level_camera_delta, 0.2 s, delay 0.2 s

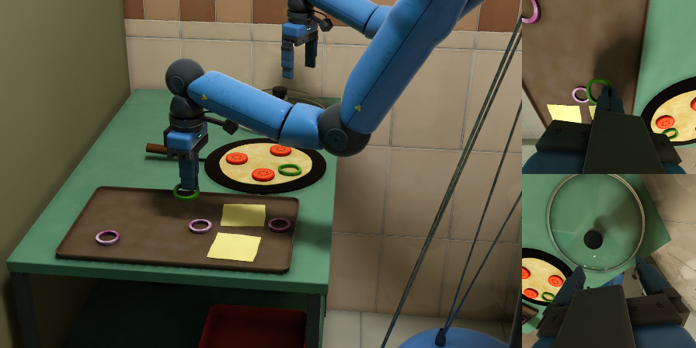R 100 648 1851, 0 100 0, 59 0 81, 94. L -144 717 1349, -1 100 0, 32 0 95, 5. Base. Camera 786, 0 46 89, 100 0 0

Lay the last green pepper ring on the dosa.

R500500500 L541500588500500500502 B500500500
